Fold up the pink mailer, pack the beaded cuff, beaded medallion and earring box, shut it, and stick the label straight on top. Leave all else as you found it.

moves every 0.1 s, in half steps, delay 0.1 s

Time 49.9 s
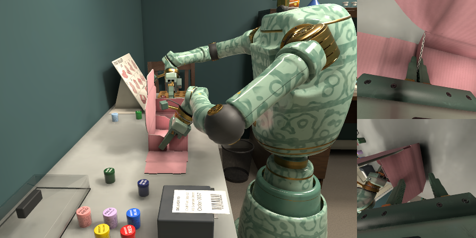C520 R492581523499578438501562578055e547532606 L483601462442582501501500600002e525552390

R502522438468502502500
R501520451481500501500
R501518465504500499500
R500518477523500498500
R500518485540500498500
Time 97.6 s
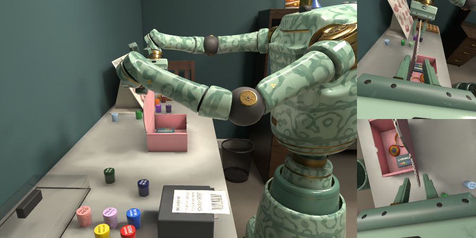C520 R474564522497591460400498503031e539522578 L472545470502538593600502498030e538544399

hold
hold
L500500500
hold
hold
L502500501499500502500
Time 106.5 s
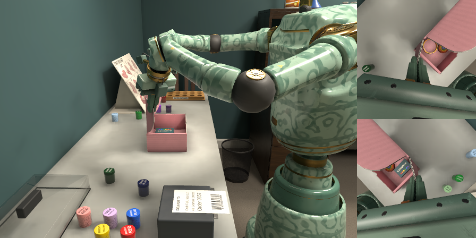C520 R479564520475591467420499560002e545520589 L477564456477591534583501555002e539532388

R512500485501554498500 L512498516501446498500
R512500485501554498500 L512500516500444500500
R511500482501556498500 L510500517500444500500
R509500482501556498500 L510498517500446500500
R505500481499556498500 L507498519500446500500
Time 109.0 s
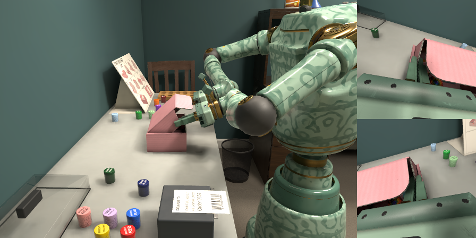C520 R498579510406534503504504600002e542536577 L495579464406534500499498600002e543548393

L500500500502500501540
L501500498500500500540
L501500498500500500540
L500498500500500500540
L500498500500500500522
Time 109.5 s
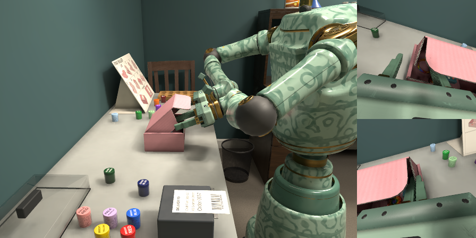C520 R497579511406534504505503600002e542537577 L496579464406534501500497600078e543548392

hold
hold
L506498500
L515494500
L529492493497498497500
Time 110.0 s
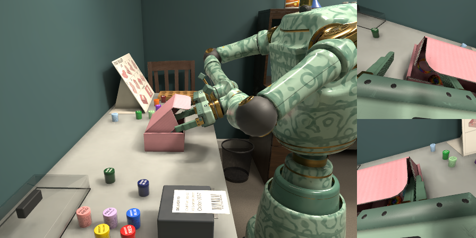C520 R497579511406534504505503600002e542537577 L496578464406534501500497600100e543548392

L543488480491496495500
L540490453482492489500
L523496415474484481500e525502459
L495494403468488471500e514468448
L470480418472500459500e500432444
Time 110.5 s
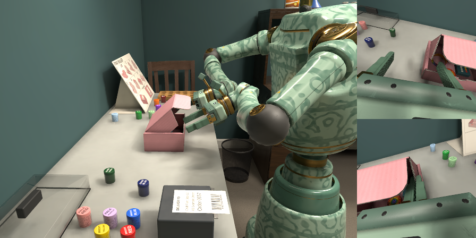C520 R497579511406534504505503600002e542537577 L504577451411544488493512599100e549552387

L458460449478516451500e491406450
L460446481483532441500
L470436504481546441500
L485434519478554444500
L495440528476560450500
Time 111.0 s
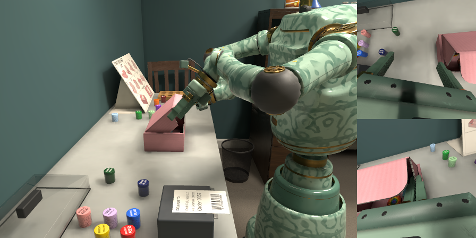C520 R497579511406534504505503600002e542537577 L495564443438578495530529591100e547529376

L503448536475564456500
L510462548473568462500
L517478567474572466500
L520492580477572469500
L522500587479568472500
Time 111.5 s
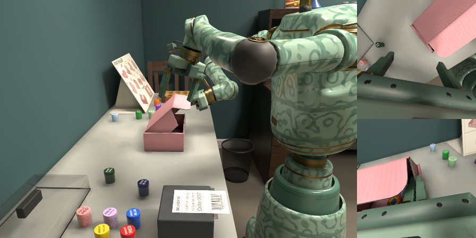C520 R497579511406534504505503600002e542537577 L497554457471596502585525546100e538516386

L523508591484560475500e464502596
L522518597489548478500e470514597
L516534581494534484500
L507546550498518493500
L501552521501508498500
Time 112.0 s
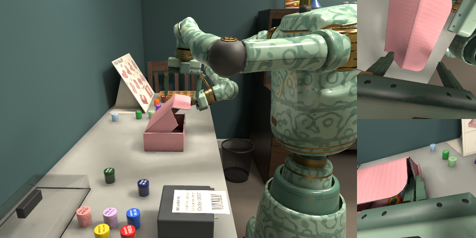C520 R497579511406534504505503600002e542537577 L502559479491600500600509501100e529517410

L498556506
L496550501
L498536499
L500520500
hold
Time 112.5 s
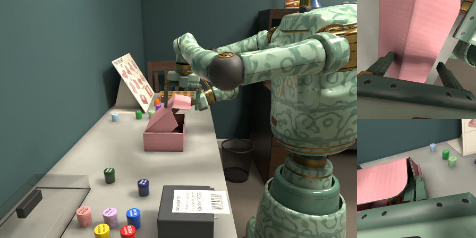C520 R497579511406534504505503600002e542537577 L501571481491600500600509500101e529526413

hold
L504508499
hold
R498498499499500498540
R498498499499500498540
R500498500501502498540 L502504499
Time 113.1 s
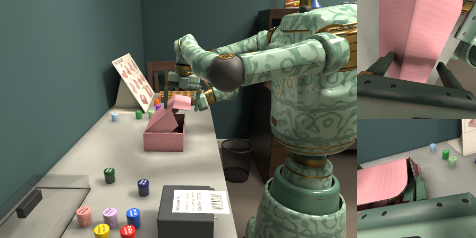C520 R497579511406534504505503600017e542537577 L501571481490599500599510500100e529527413

R502500501500502500528
R502500499500500500500
hold
R506498500
R516496500
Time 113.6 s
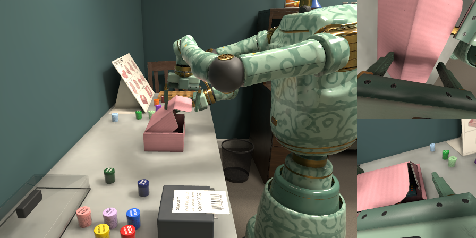C520 R497579511406534504506503600070e542537577 L501572481491600500600509500100e529527413

R528492503502500499500e518526511
R540488513507504496500e526542517
R539490539516510488500e536546528
R524496573525518478500
R500498587529512468500
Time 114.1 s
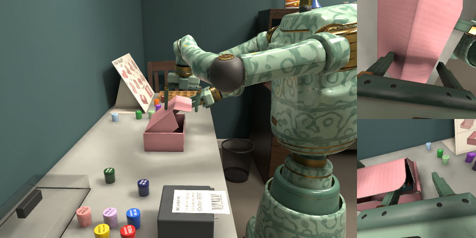C520 R505577514408538509509497600070e547545581 L501572481491600500600509500100e530527413

R480494573526496466500
R473492549521476462500
R476494520513454458500
R483494502509438457500
R487492494507432458500e534428551
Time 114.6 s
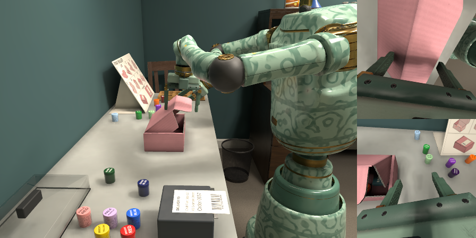C520 R501577530423563510491474596070e552531596 L501572481491600500600509500100e530527413

R488492491506432460500
R487494488506430460500
R482500483505428464500
R476506475504426470500
R473512468503424474500
